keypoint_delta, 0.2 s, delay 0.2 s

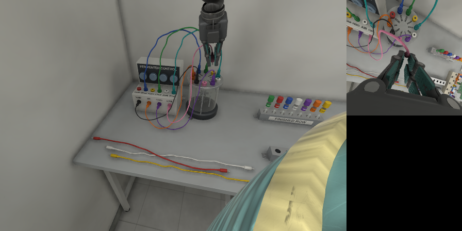R 139 245 595, 18 94 28, 98 -14 -14, 12. Base. Camera 602, -1 66 75, 100 1 0

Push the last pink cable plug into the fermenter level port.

R505545540486492521462501522
